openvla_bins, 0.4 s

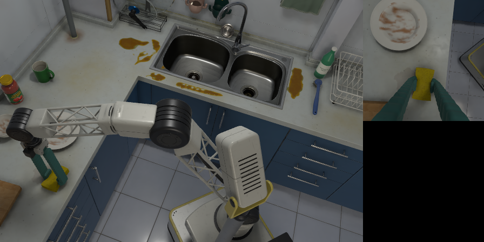R -563 246 1492, -5 57 82, 94 30 -14, 47. Camera 2258, 7 -56 -82

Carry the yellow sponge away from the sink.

119 138 85 128 128 128 60
